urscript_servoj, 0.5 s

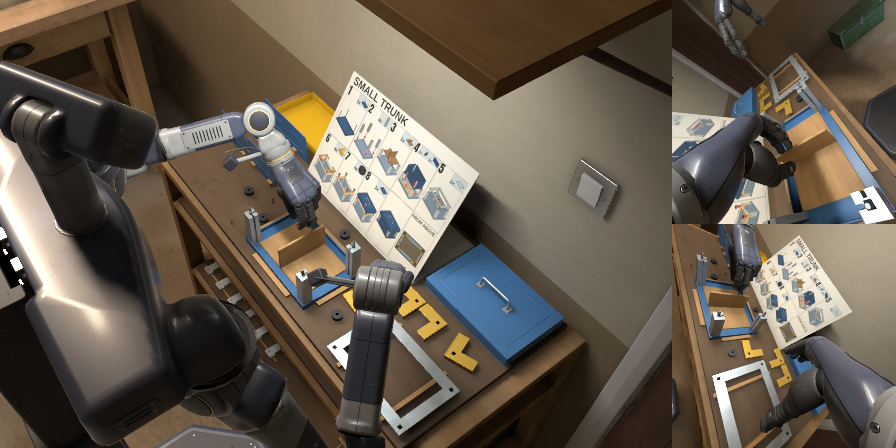R joints 58 49 -67 120 57 -89 2, 422 -148 217, 0 0 -100, 77 64 0, 96, tips 15 -12 123, 21 106 124, 4 106 125, -13 107 122, -28 104 102. L joints 58 55 -78 88 89 -78 -65, 464 178 124, 5 -4 -100, -8 100 -4, 18, tips 15 -30 124, 24 -63 125, 6 -63 125, -10 -41 64, -21 -39 59. Torso joints 654. Base. Camera -33 -646 1222, 38 53 -76, 81 -59 0
servoj([1.0160, 0.8518, -1.1717, 2.1006, 0.9919, -1.5495, 0.0433]) # right
rq_move(0) # right
set_thumb([0.015, -0.012, 0.123]) # right
set_index([0.021, 0.106, 0.124]) # right
set_middle([0.004, 0.106, 0.125]) # right
set_ring([-0.013, 0.107, 0.122]) # right
set_little([-0.028, 0.104, 0.102]) # right
servoj([1.0208, 0.9684, -1.3589, 1.5315, 1.5461, -1.3661, -1.1278]) # left
rq_move(208) # left
set_thumb([0.015, -0.030, 0.124]) # left
set_index([0.024, -0.063, 0.125]) # left
set_middle([0.006, -0.063, 0.125]) # left
set_ring([-0.010, -0.041, 0.064]) # left
set_little([-0.021, -0.039, 0.059]) # left
set_torso([0.654])
set_base([0.000, 0.000, 0.0000])

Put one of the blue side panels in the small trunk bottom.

servoj([1.0167, 0.8501, -1.1738, 2.0996, 0.9899, -1.5481, 0.0419]) # right
servoj([1.1915, 1.0407, -1.2591, 1.5066, 1.5135, -1.3232, -0.8679]) # left
set_thumb([0.015, -0.031, 0.124]) # left
set_ring([-0.010, -0.040, 0.066]) # left
set_little([-0.021, -0.039, 0.060]) # left
set_base([0.000, 0.000, -0.0001])
